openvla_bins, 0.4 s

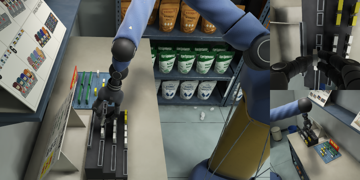R -141 122 1058, -29 75 59, 96 22 20, 7, tips 0 -15 176, 15 15 178, -15 15 178. Base. Camera 1037, 5 -71 -70

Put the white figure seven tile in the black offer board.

127 141 135 128 128 128 0 128 128 128 128 128 128 128 128 128 128 128 128
